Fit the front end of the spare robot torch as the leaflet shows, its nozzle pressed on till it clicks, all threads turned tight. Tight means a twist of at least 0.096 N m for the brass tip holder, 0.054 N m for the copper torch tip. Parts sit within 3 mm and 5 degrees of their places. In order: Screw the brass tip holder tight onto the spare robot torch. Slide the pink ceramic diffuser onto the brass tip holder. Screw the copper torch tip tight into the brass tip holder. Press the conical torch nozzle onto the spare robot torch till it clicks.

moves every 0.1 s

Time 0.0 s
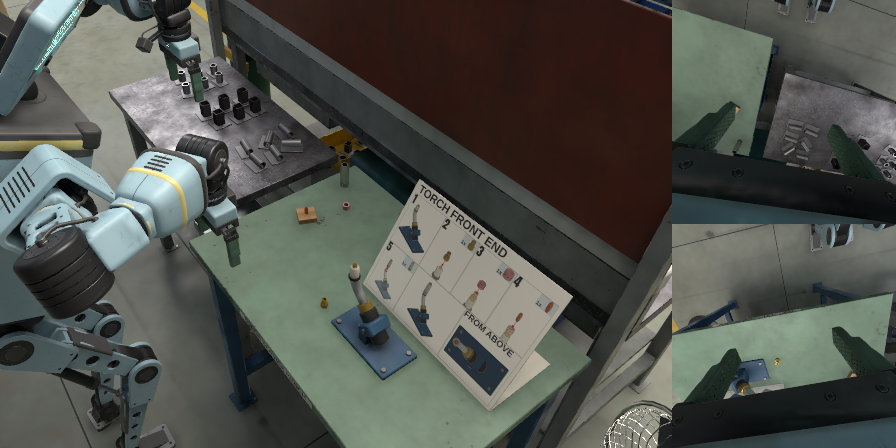C544 R440706446500600501438500578110e407647376 L408677546500600500436500577110e344636586

hold
B501499498
B502495494
B504490488
B506485483
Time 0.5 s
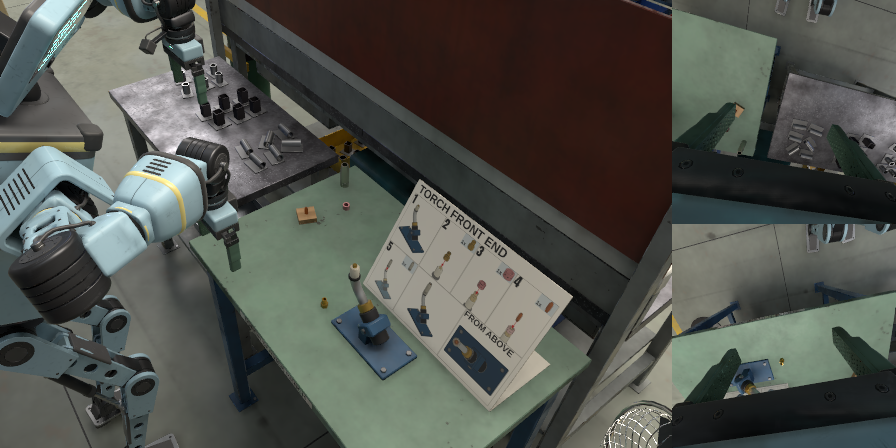C544 R441706442500600500440500580110e407647374 L412677543500600500438500579110e348636584

B507480477
B509476472
B511473467
B512470464
B512467461
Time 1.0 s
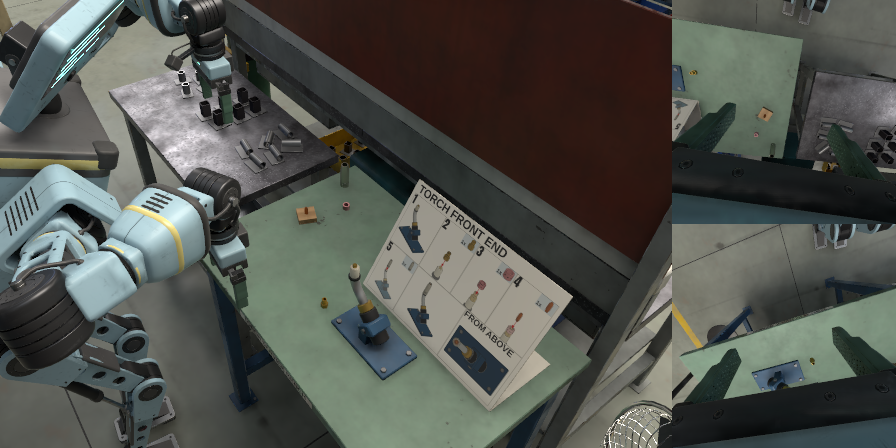C544 R449706420500600500450500586110e406647357 L432678523500600500448500586110e371636573

B513464458
B513463456
B513463456
B513463456
B513464457
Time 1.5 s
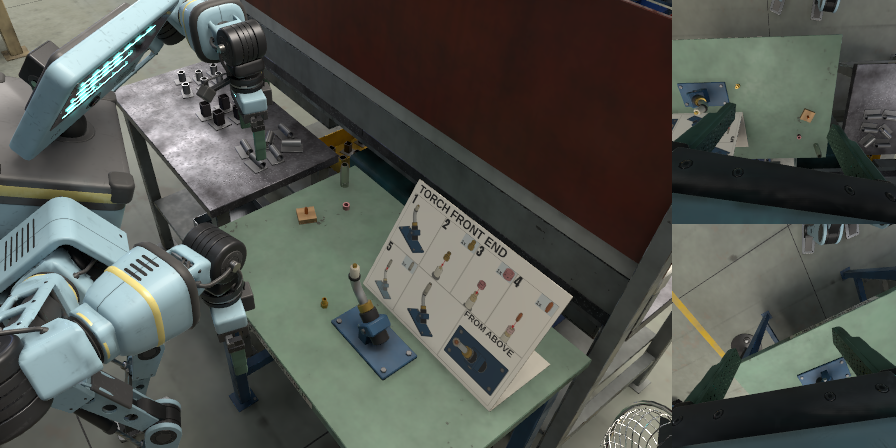C544 R455706387500600501465500594110e402647332 L455678491500600500463500593110e403636551

B513465459
B513467461
B511470464
B510474468
B509477473
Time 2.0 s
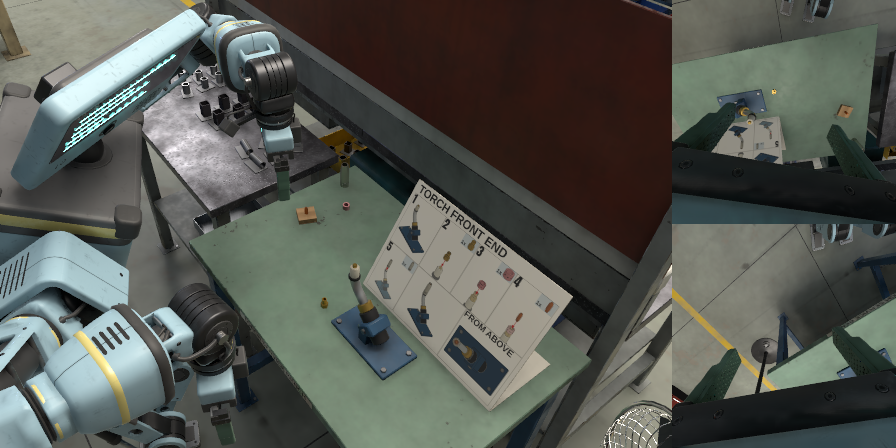C544 R455707359500600501478499598110e395647312 L470678463500600500476500597110e428636529

B507481478
B505486483
B504491489
B502496495
hold
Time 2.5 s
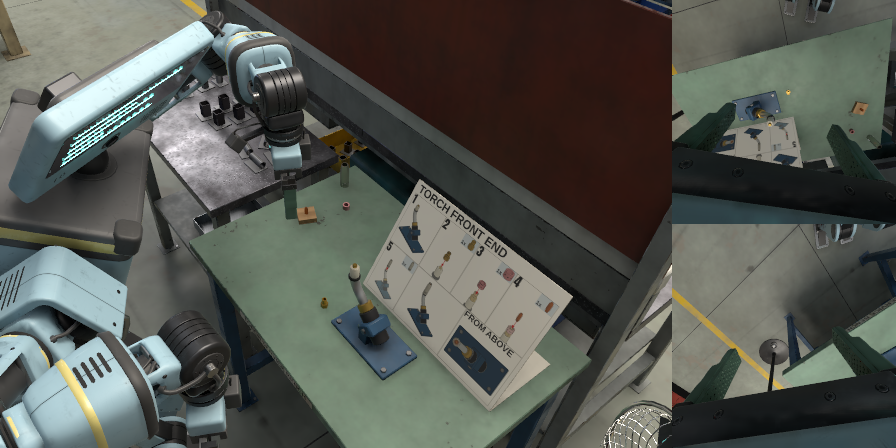C544 R455707350500600501483499598110e392647304 L474678453500600500481500598110e436636519

hold
hold
hold
hold
hold
hold
